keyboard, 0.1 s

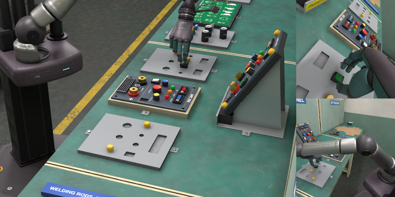R 140 815 1677, 0 100 0, -32 0 -95, 30, tips 15 24 124, 24 70 126, 7 69 125, -10 41 65, -21 39 59. Base. Camera 870, 0 51 86, 100 0 0

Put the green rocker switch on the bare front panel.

> f6 x1 thumb 0 1 0 index 0 -2 0
